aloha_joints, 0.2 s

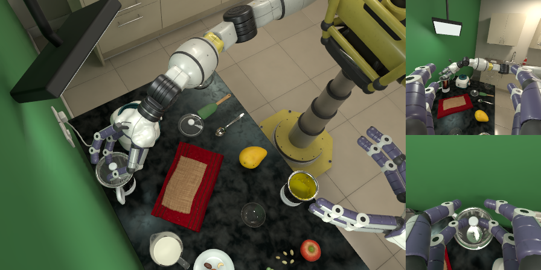R joints 84 -4 -57 30 -136 48 -73, 1210 -11 1062, 78 22 -59, 28 -96 0, 60, tips 29 -44 234, 29 42 234, -29 26 232, -29 -25 232. L joints 49 50 4 101 -61 78 -113, 676 413 1399, 36 -93 -7, -93 -36 8, 202, tips 29 117 235, 29 -117 234, -29 -117 234, -29 117 234. Torso joints 605. Camera 1149 446 2122, -25 -35 -90, -88 47 6
[0.848, 0.865, 0.071, 1.760, -1.064, 1.354, -1.964, 1.00, 0.029, 0.117, 0.235, 0.029, -0.117, 0.234, -0.029, -0.117, 0.234, -0.029, 0.117, 0.234, 1.473, -0.075, -0.996, 0.515, -2.378, 0.842, -1.271, 0.30, 0.029, -0.044, 0.234, 0.029, 0.042, 0.234, -0.029, 0.026, 0.232, -0.029, -0.025, 0.232, 0.605]

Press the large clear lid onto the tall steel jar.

[0.846, 0.866, 0.074, 1.763, -1.064, 1.353, -1.964, 1.00, 0.029, 0.117, 0.235, 0.029, -0.117, 0.234, -0.029, -0.117, 0.234, -0.029, 0.117, 0.234, 1.474, -0.071, -0.997, 0.526, -2.379, 0.849, -1.266, 0.30, 0.029, -0.044, 0.234, 0.029, 0.042, 0.234, -0.029, 0.017, 0.229, -0.029, -0.017, 0.230, 0.605]
